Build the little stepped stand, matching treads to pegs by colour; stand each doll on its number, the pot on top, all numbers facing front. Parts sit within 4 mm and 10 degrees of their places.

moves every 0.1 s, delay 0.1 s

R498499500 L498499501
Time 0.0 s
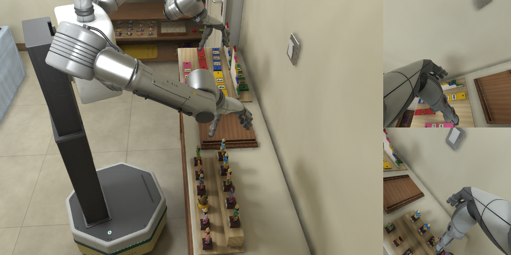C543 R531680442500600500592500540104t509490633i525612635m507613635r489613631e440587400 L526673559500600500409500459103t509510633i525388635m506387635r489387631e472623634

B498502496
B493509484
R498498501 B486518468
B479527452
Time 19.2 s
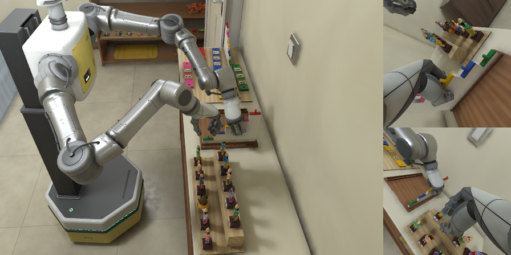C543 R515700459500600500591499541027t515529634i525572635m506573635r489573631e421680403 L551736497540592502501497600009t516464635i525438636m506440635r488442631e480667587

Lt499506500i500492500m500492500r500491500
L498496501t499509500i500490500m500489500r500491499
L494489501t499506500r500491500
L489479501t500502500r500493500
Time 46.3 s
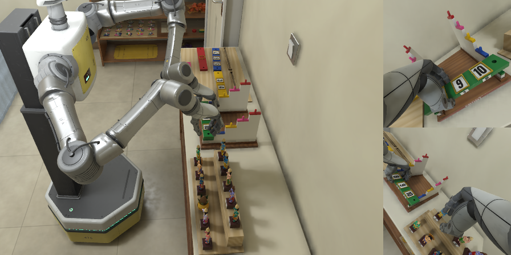C543 R515700459500600500591500541027t515529634i525572635m506573635r489573631e421680403 L519741530501600496400501494039t514478634i525423636m506422635r489423631e480649611

L499507501t500484497
Lt500484497
L499500501t500484497
Lt500484497i499512497
Lt500484497
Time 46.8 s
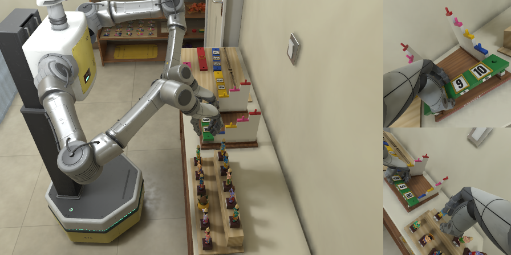C543 R515700459500600500591499541027t515529634i525572635m506573635r489573631e421680403 L519743530502600495400501494039t514478634i525423636m506422635r489423631e481652611

Lt500492499i499506499m500501500r500501500
L499499501t500499500i500499500m500499500r500500501
Lt500501500r500499500
Li500499500m500499500
Lt500501500i500499500m500499500r500499499
Li500499500m500498500r500498500
Lt499504500i500495500m500495500r500495500
Lt499506500i500492500m500494500r500492500
L499492500t499504500
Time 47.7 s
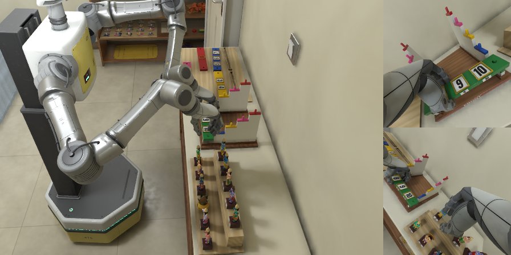C543 R515700459500600500591499541027t515529634i525572635m506573635r489573631e421680403 L519743530502600495400501494046t513481634i525420636m506419635r489420631e481652611

L499480500t500501500i500497499e498485499
L501465498e496474499
L504453495e494468497
L509446491501501500500
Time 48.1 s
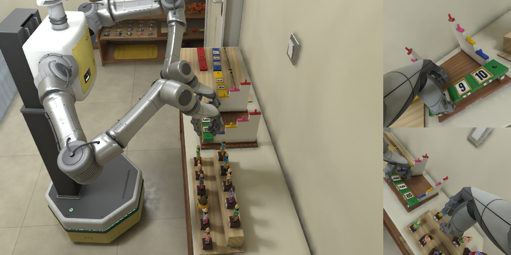C543 R515700459500600500591500541027t515529634i525572635m506573635r489573631e421680403 L519736530502600495400501494055t513485634i525414635m506414635r489413631e480646611

L513445486
L515448484501501500500
L517452487501501500500e493476485
L513459502501502500500
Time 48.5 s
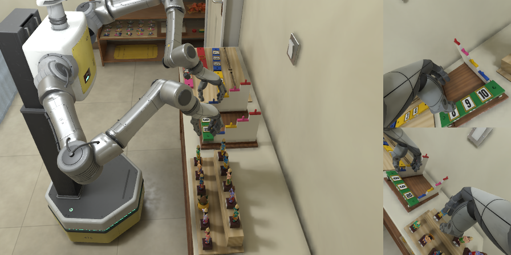C543 R515700459500600500591500541027t515529634i525572635m506573635r489573631e421680403 L524714524501600496400501496054t513485634i525414635m506414635r489413631e477634608

L507468524501502500500
L500479545
L495489556e490491547
L491497559e488495549
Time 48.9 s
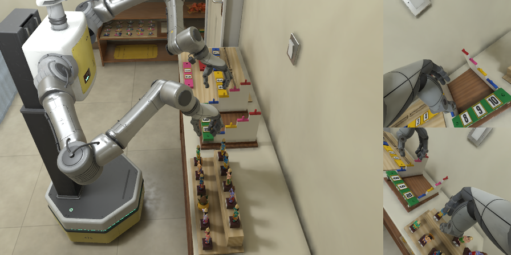C543 R515700458500600501591499541027t515529634i525572635m506573635r489573631e421680403 L528701532501600498400501498054t513485634i525414635m506414635r489413631e474626616

L490501558e486498549
L489503558501500501500e484501549
L488505558e482504548
L488506558e479505548
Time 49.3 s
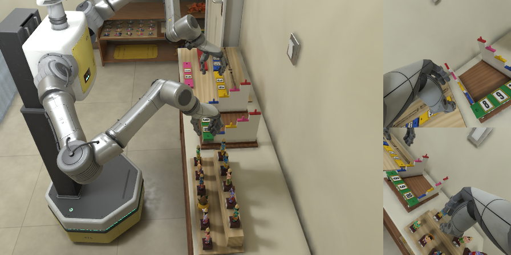C543 R515700459500600501591499541027t515529634i525572635m506573635r489573631e421680403 L525701555501600498400501498054t513485634i525414635m506414635r489413631e467624637

L488507558e476506547
L489507558e473506546
L490507558e471508543
L491507558e469508541
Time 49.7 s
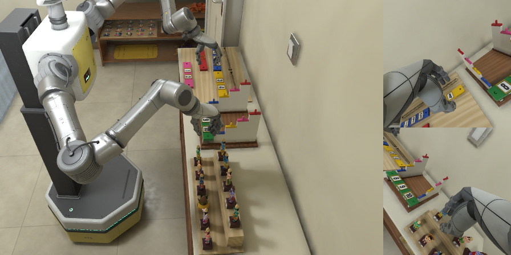C543 R515700459500600501591499541027t515529634i525572635m506573635r489573631e421680403 L521704579501600498400501498054t513485634i525414635m506414635r489413631e457626658

L492508558e468509538
L494508558e467509535
L496508558501501500500e467509531
L499509558e468509527
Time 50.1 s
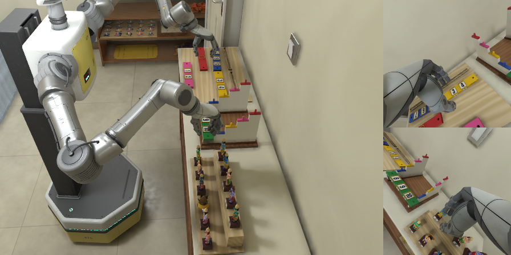C543 R515700459500600501591499541027t515529634i525572635m506573635r489573631e421680403 L519707603501600498400501498054t513485634i525414635m506414635r489413631e443629675

L503508558e471508522
L508509557e477508517
L513509555e484507512
L520511552501501500500e494506506
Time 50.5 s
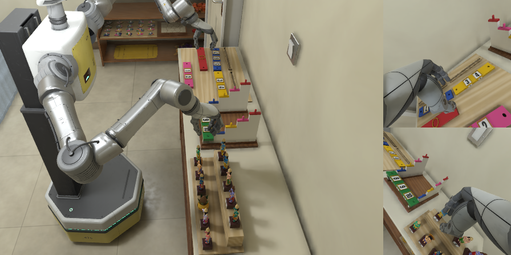C543 R515700459500600500591499541027t515529634i525572635m506573635r489573631e421680403 L520711627501600499400501499054t513485634i525414635m506414635r489413631e431633685

L528513547e506506499
L531519542
L529529536501500500500
L524538529
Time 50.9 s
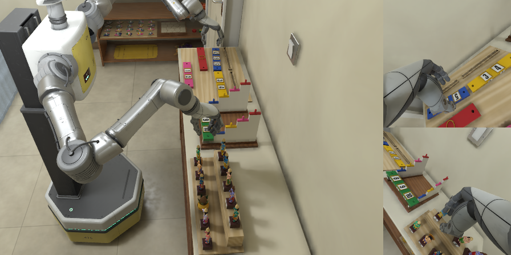C543 R515700459500600500591499541027t515529634i525572635m506573635r489573631e421680403 L531717647500600499400500500054t513485634i525414635m506414635r489413631e431635686

L517547521
L510549513
L505546506
L502534501e513522496
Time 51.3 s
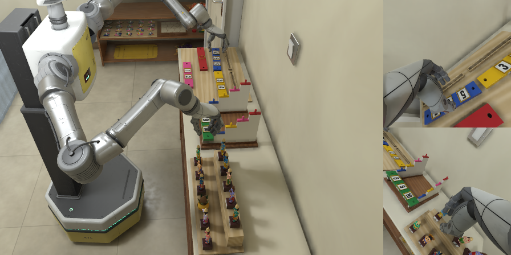C543 R515700459500600500591500541027t515529634i525572635m506573635r489573631e421680403 L539735657499600500400499501054t513485634i525414635m506414635r489413631e438645684

L500519498500501499500
L499505498
hold
hold
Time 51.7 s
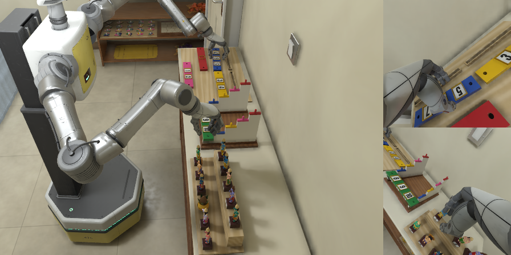C543 R515700459500600500591500541027t515529634i525572635m506573635r489573631e421680403 L540745657500600500400500501054t513485634i525414635m506414635r489413631e441650684

L499500500
hold
L499503499
L498510498
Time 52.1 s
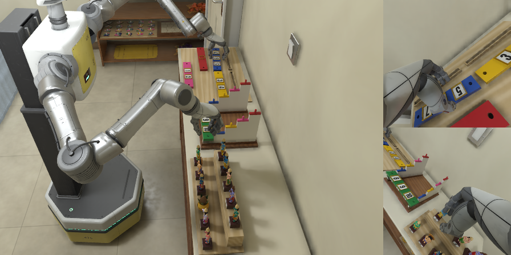C543 R515700459500600500591500541027t515529634i525572635m506573635r489573631e421680403 L540745657500600500400500501054t513485634i525414635m506414635r489413631e441650684

L498516498
L499520498
L499517499t501496500i500503500m500503500r500503500
L499509500t501494500i500505500m500505500r500505500
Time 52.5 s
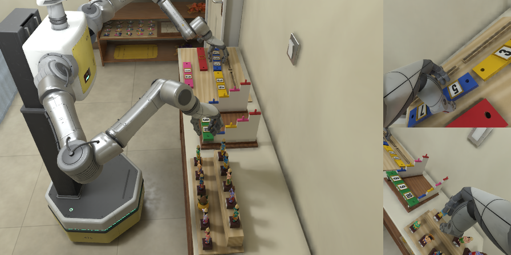C543 R515700459500600500591500541027t515529634i525572635m506573635r489573631e421680403 L540751656500600500400500501054t513485634i525414635m506414635r489413631e442655684

L499502500r500505500
Li500504500m500504500r500505500
Lt501495500i500504500m500504500r500505500
Li500504500m500504500r500505500
